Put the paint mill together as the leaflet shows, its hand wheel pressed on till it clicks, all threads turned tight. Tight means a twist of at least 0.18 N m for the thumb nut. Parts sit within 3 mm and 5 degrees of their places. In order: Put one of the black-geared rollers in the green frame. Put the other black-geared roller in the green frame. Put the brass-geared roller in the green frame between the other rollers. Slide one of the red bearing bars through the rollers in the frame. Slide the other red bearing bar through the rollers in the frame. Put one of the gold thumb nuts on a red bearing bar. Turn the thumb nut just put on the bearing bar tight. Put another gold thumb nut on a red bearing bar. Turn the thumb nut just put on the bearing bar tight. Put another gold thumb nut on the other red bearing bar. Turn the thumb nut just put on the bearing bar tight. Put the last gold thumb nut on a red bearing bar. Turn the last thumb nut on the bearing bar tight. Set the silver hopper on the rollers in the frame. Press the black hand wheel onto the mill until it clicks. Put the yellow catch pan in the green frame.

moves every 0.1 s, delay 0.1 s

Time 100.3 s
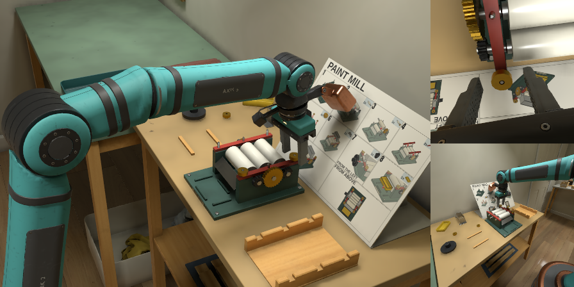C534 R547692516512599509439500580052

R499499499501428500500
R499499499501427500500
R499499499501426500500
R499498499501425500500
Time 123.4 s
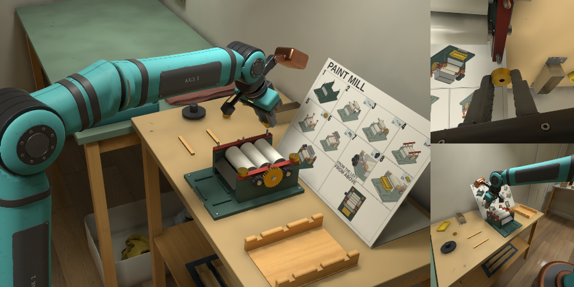C534 R533686547533588534429500571023

hold
hold
hold
R499501499
R499503499
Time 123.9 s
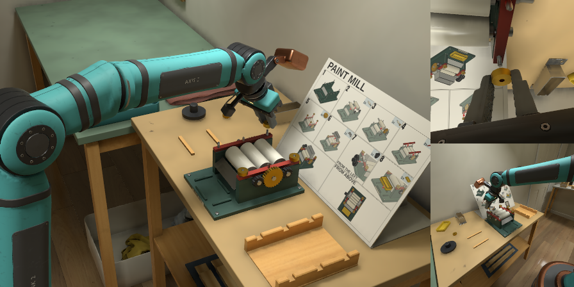C534 R533686546533588534429500570023

R499507499
R499509499
R499508499
hold
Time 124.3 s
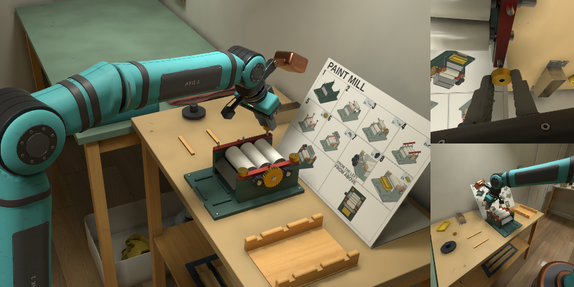C534 R533689546533588534429500570023

hold
hold
hold
R500502499
R500505499500500500517
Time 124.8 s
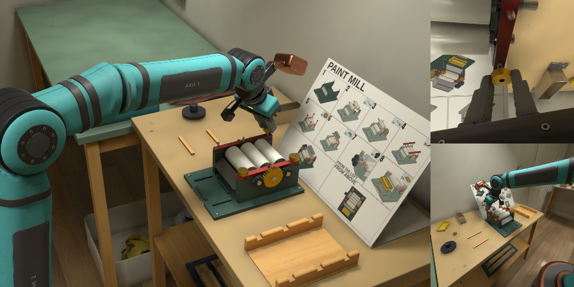C534 R533689546533588534429500570023

hold
R499503499
hold
R499499499500497500505
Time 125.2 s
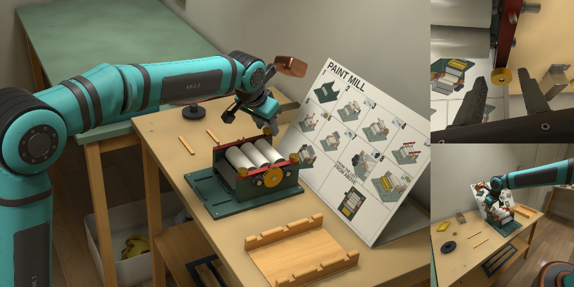C534 R533691546533588534429500570040

R499499499498485501500
R499499499496470502500
R498499499494457503500
R498499499493446503500
